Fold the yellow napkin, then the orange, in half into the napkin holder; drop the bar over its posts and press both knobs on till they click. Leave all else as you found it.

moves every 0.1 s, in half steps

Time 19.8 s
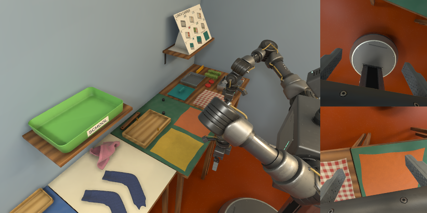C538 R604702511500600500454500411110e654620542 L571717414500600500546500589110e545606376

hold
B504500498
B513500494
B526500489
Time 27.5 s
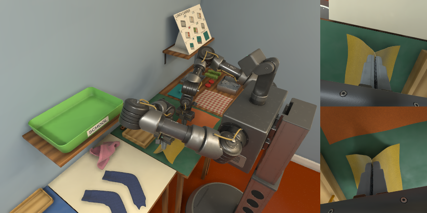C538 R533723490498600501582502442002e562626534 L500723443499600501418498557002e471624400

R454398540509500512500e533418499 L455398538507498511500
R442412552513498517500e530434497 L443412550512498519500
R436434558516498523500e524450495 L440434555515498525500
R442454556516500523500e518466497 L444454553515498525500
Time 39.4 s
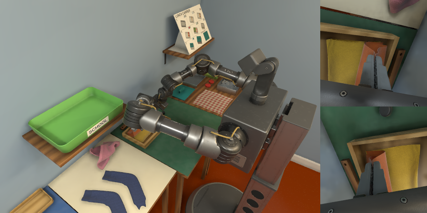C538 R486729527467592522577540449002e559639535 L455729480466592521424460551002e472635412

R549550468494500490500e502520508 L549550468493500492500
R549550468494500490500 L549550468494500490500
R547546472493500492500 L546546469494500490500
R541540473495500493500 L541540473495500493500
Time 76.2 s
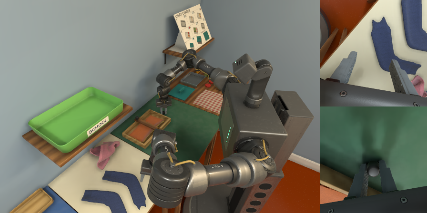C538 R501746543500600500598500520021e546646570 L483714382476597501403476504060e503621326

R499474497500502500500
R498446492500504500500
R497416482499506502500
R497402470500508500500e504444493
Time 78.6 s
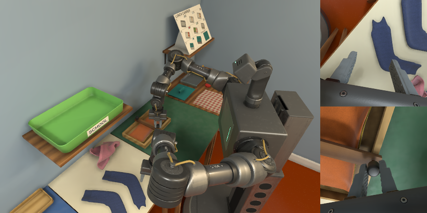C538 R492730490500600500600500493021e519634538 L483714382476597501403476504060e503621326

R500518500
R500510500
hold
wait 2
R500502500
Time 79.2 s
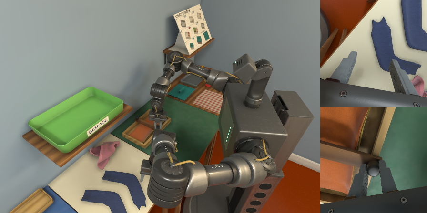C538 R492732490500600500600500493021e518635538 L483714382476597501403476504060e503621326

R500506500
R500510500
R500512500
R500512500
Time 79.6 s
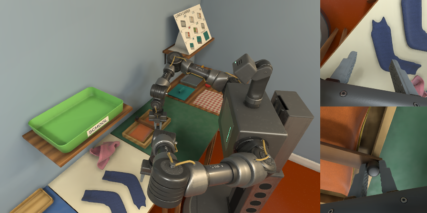C538 R492733490500600500600500493021e518636538 L483713382476597501403475504060e503621326

R500516500
R500522500
R502524501
R497502501
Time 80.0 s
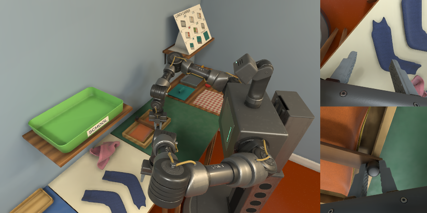C538 R492734490499600500600501493021e518637538 L484713382475597501403475504060e503621326

R499502502
hold
hold
hold
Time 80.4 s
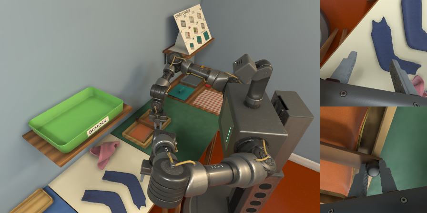C538 R492734490499600500600500494021e518637538 L483713382475597501403475504060e503621326

hold
R500500500
R502498501
R502496501
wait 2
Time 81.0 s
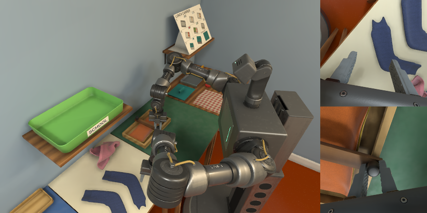C538 R492734490500600500600500494021e518637538 L483714382476597501403476504060e503621326

R502500501
hold
hold
hold
R500500500
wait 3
R500500500500500500512
hold
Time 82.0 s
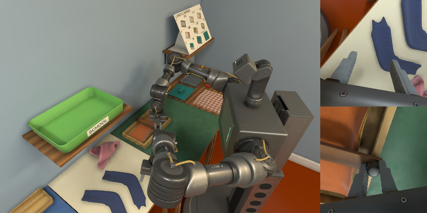C538 R492734490500600500600500493021e518637538 L483714382476597501403476504060e503621326

hold
hold
R502494501
R502474501
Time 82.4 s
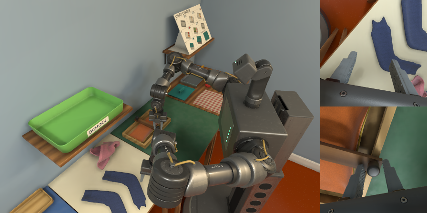C538 R492733490500600500600500493033e518637538 L483714382476597501403476504060e503621326

R503450499500500500504
R515426490
R530414480500500500513
R549418468
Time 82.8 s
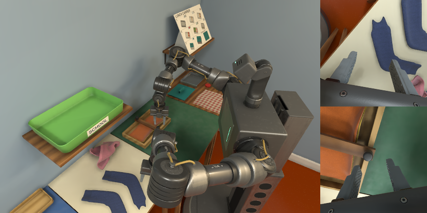C538 R495718488499600499600501493046e520628539 L483714382476597501403476504060e503621326

R563426460501500498509e515434483
R570434455e517420471
R567436456501500498505e519422467
R556448463e517444475
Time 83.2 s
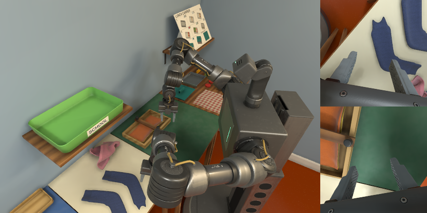C538 R509705479499600500600501493060e524614535 L483714382476597501403476504060e503621326

R541462473
R522480485
R507494495
hold
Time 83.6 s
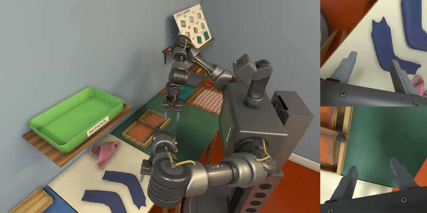C538 R513701477500600500600500493060e526609532 L483713382476597501403476504060e503621326

hold
hold
hold
hold
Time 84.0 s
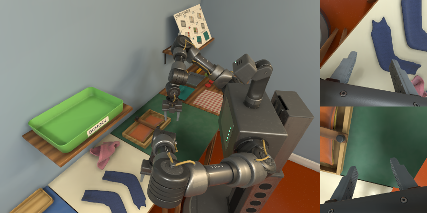C538 R513701476500600500600500494060e525609532 L483713382476597501403476504060e503621326

hold
hold
hold
hold
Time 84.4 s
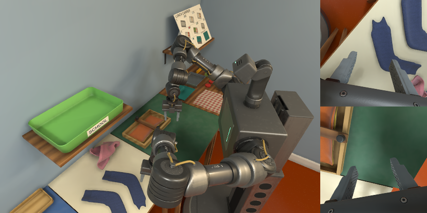C538 R513701476500600500600500494060e525609532 L483714382476597501403476504060e503621326

done
